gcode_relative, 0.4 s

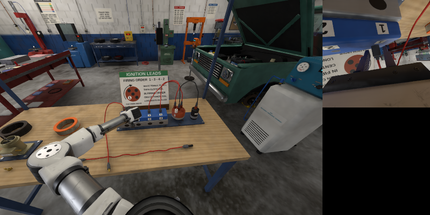R 879 238 122, 68 48 -55, -57 82 2, 35. Base. Camera 256 -3 651, 79 -3 -62, -4 -100 0

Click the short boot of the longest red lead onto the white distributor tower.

G91 G1 X-62.7 Y-39.1 Z50.2 A-1.1 B2.2 C-0.3 S35.3
